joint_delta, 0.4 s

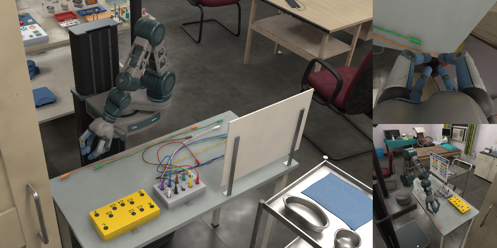R joints -46 117 8 140 12 -1 32, 234 -273 90, -3 -57 -82, -28 -78 55, 29, tips 0 -24 157, 24 0 158, 0 24 157, -24 0 157. Torso joints 580. Base. Camera 1520 -892 1289, -60 53 -60, 63 77 5

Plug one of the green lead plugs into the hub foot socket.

R324481541563669373908499t500500500i500500500m500500500r500500500 B500500500
